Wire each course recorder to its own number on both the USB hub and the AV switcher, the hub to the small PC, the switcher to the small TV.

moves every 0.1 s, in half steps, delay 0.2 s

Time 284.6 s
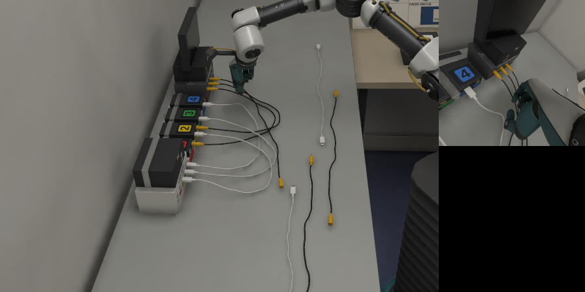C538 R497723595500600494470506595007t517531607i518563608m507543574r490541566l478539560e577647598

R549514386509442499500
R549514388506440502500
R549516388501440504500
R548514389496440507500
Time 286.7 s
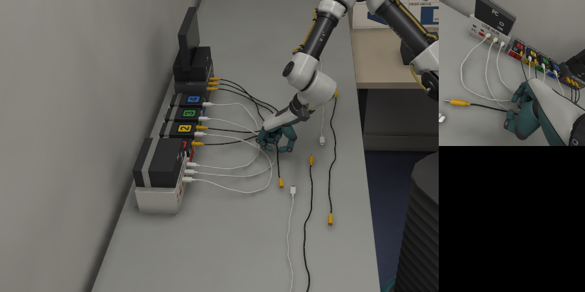C538 R518733541496599487404500529007t517531607i518563608m507543574r490541566l478539560e579635591

B490488525
B483480543
B478473557
B475469565
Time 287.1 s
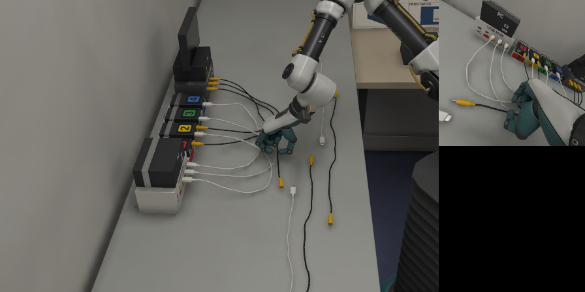C538 R518734536498599487402500521007t517531607i518563608m507543574r490541566l478539560e575635592

B474467568
B475468567
B478472559
B483479546
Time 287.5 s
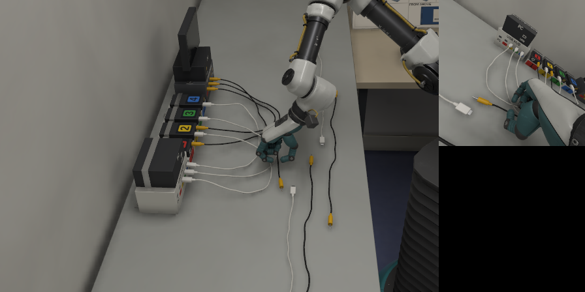C538 R518733527500599486400500504007t517531607i518563608m507543574r490541566l478539560e564635590

B489487529
hold
hold
hold
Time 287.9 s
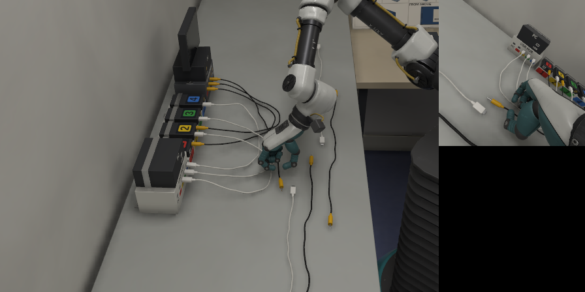C538 R519733522501599487400500495007t517531607i518563608m507543574r490541566l478539560e559634588

hold
hold
hold
hold
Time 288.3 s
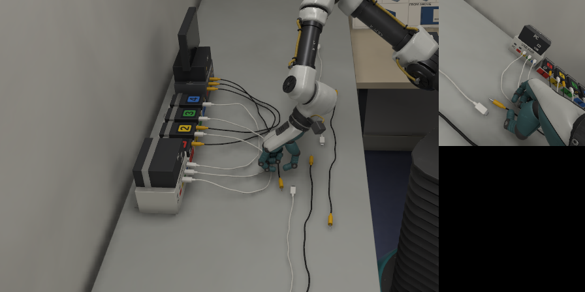C538 R519734522501599487400500495007t517531607i518563608m507543574r490541566l478539560e559635589

hold
hold
hold
hold
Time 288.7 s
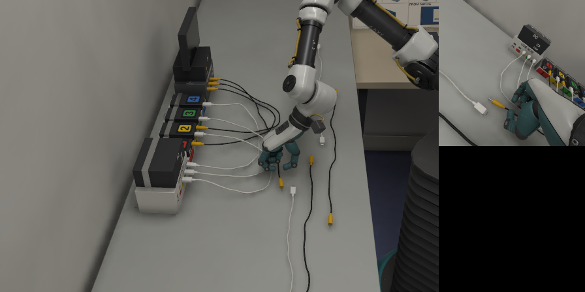C538 R519734522501599487400500495007t517531607i518563608m507543574r490541566l478539560e559635588

R502502494
R503510490499502502500
R504520487
R507524485500504500500
R506524489
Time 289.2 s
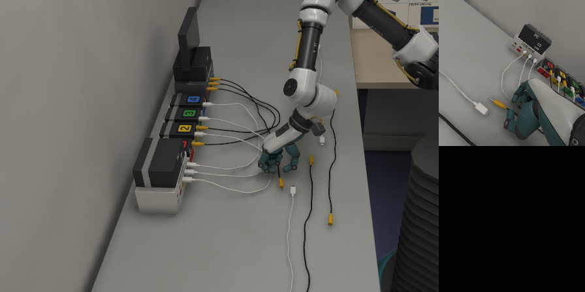C538 R519737520500599487400500496007t517531607i518563608m507543574r490541566l478539560e559631581

R504520495
R503510499
hold
hold
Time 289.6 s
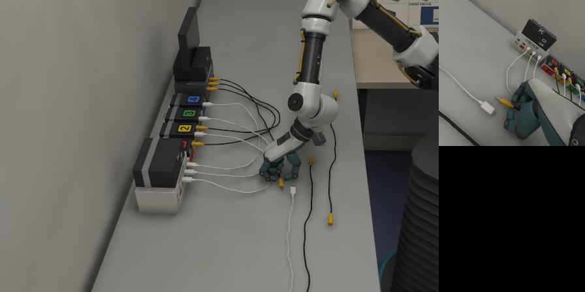C538 R519740519501599486400500497007t517531606i518563608m507543574r490541566l478539560e558629572

Rt500505500i500495500
hold
hold
Ri501495500
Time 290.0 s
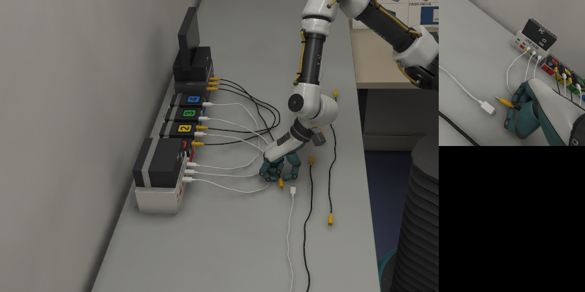C538 R519740519501599486400500497001t517535606i518560608m507543574r490541566l478539560e558629571

hold
Rt500501500i500495500
Rt500502500i500495500
Rt500503500i500495500
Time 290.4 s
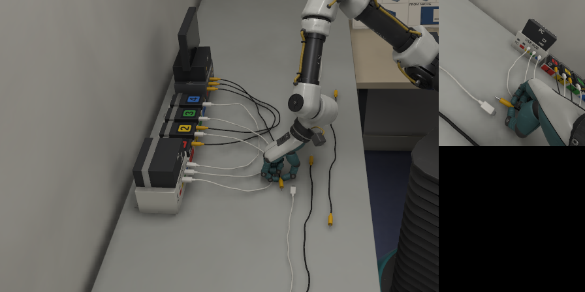C538 R519740519501599486400500497000t517536606i519556608m507543574r490541566l478539560e558629572

Rt501500499i501498499
R504500499t501506496i501493496m500500498r500500497l501500498
Rt501510494i502489493m500500497
Rt501511494m500500497r500500497l501500497
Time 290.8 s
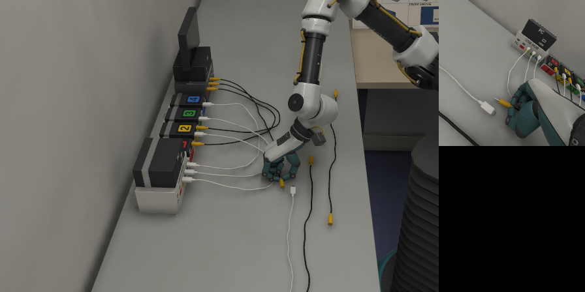C538 R519740519501599486400500497000t517537606i519553608m507543573r490541565l479539559e558629571

Ri502490494m500500497r500500497
Rm500500497l501500497
Rm500500497r500500497
Rt502507497i501494497m500500497r500500497l500501498
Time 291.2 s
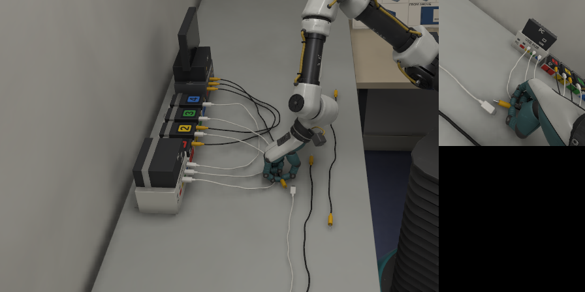C538 R519740519501599486400500497000t517538606i519552607m507544569r490540562l479539555e558629571

Rt501504498i500497498m500500497l500501498
Rt501504499i500497499m500501499r500501499l500501499
R502496501m500500502r500501501l500500501
R502490501m500500504r500500502l500500502
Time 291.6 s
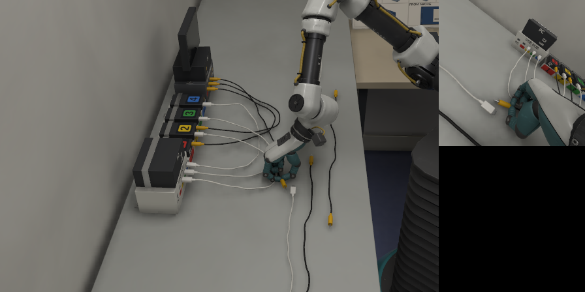C538 R519740519501599486400500497000t517537606i519552607m507544566r490541559l479540553e558629571

R503476505500504500500r500500503l500499503
R505456516500514500500i501496498m500500503
R510436535500530500500
R513424552502546501500
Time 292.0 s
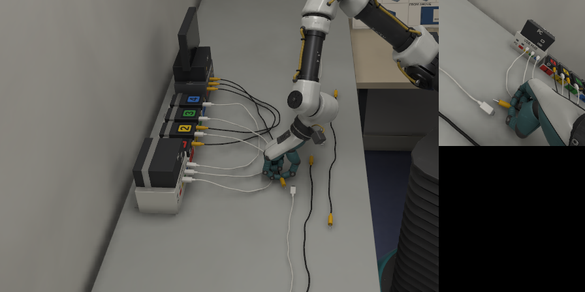C538 R520735521500599486400500503000t517538607i519552608m507544570r490541562l478539556e559629577

R513422565504556499500
R508428572504560499500t502506497i501495497
R499440573505562497500
R489454574503562497500t501507496i501493496m500500499
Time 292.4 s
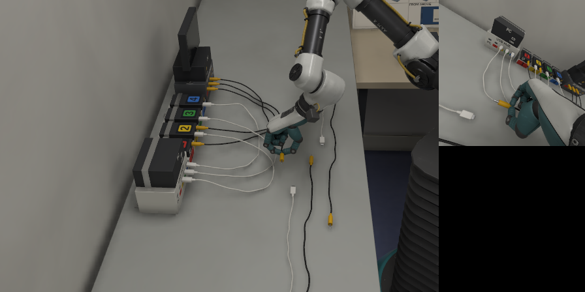C538 R521722532496599489406500535000t517538607i520552608m507544571r490541562l478539557e565631593

R480464575505562497500
R473476577505562497500t501508495i501492495
R462486578505562497500
R454496578503562497500t501509495i501491495r500500499l501501499
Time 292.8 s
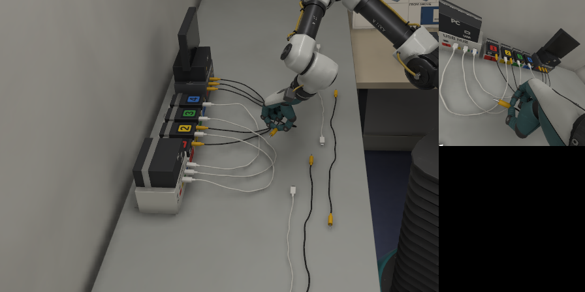C538 R517715549494600493432501573000t517538606i520552608m507544570r490541562l478539557e565639603

R443508580503564499500t502510494
R436518580503562499500t502511494i501490494m500500499
R428528580503560497500t501509495i499493495
R425532575503556497500t501505497i499496497
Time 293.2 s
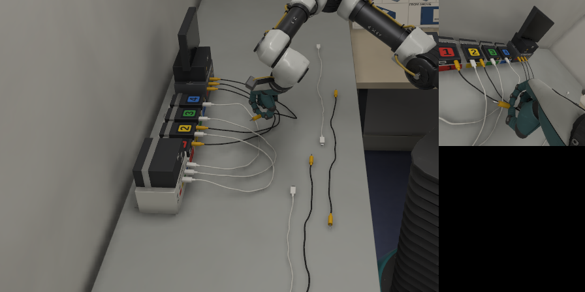C538 R507717563494600496463502593000t517538606i521551608m507544570r490541562l479540556e560649606

R423538570503550499500
R422540565503546499500i501495497m500500501r500500501l500499501
R428536554501538498500
R440528537500526500500t502507497i501494497
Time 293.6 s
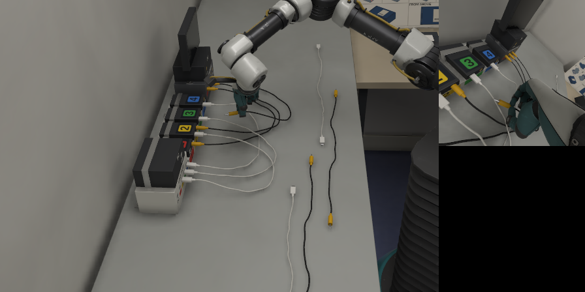C538 R489726579497600499502501600000t517538606i519552608m507544570r490541562l479540556e554650597

R459516523499516502500i501493496
R482504509t502508496
Rt502509495i502492495r500500499
hold
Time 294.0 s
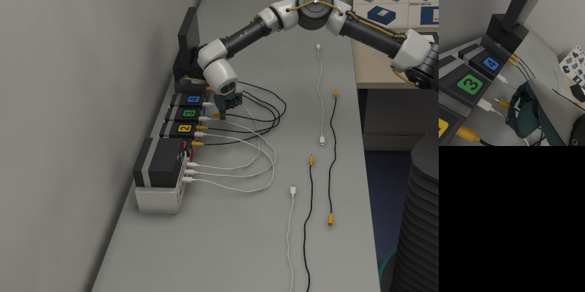C538 R482730583497600499512501599000t517538607i519552608m507544570r490541563l479539557e549652588

R504496501
Rt502511494i502490494m500500499l500501499
hold
Rt502512494i502489493
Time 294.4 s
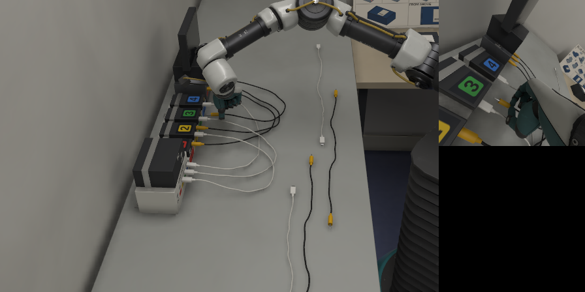C538 R482730583496600499512501599000t517538606i519552608m507544570r490541562l479540556e549652588

hold
Rt502513493i502488492r500500499
Rt502514492i502487491
hold
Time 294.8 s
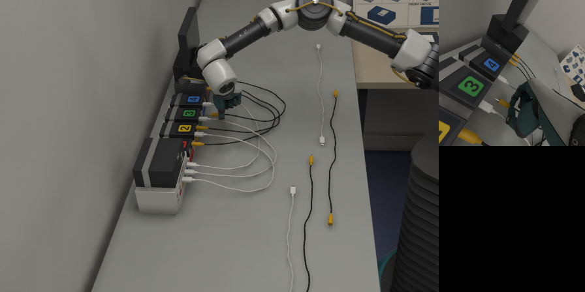C538 R482730583496600499512501599000t517538607i519552608m507544569r490541561l478540556e549652589

Rt503515491i503486490m500500499l500500499
hold
R506494500t503516490i503485489r500501499
hold
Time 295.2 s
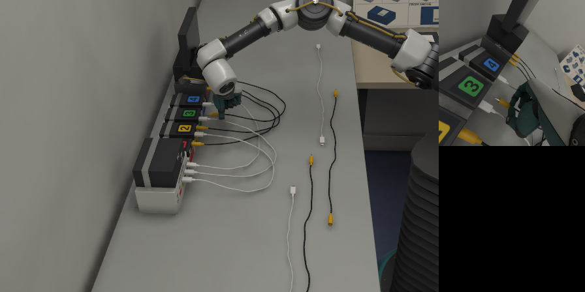C538 R482730583496600499512501599000t517538607i519552608m507544568r490541561l478540555e549652589

Rt503517489m499500499
Rt503518489i503484488
hold
R502496501t504519488i504483487l501500499
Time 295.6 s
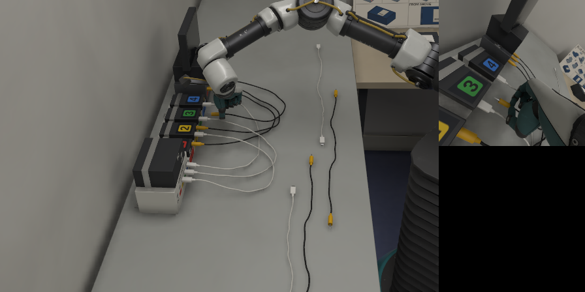C538 R482730583496600499512501599000t517538607i519552608m506544568r490542560l478540555e549652589

R494496504503504499500
R485494508503506499500t504520487i504482486m500501499r499500499
R483494507502506501500
R488494505t504521486i505481485
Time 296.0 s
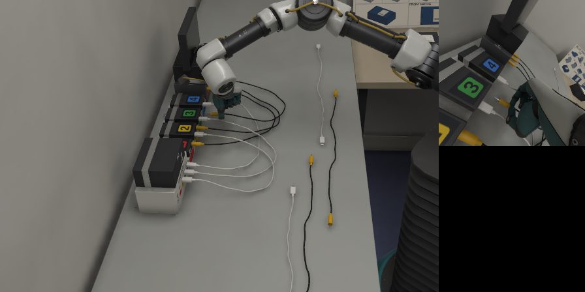C538 R481730584497600501514500599000t517539607i519552608m506544567r490542560l479540554e548652586

R492494504
R495494503t504522485i505480484m500500499l500501499
R497496501
R498496499t504523484i505479483r500501499
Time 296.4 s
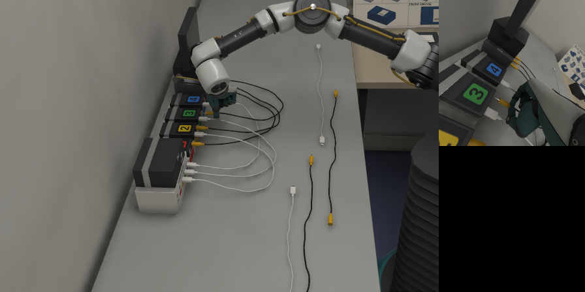C538 R478729585497600501516500599000t517539607i519552608m506545566r490541559l479540553e546653584

R497496501
R497496501t505524482i506478481
R497496501
R497496501
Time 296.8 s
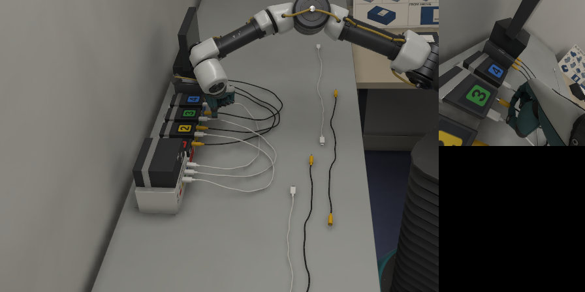C538 R477730585497600501516500599000t517539607i519552608m506544565r490542558l478541553e546653583

R497496501t505525481i506477480m500500499r500500499
hold
Rt505526480i506476479l500500499
hold
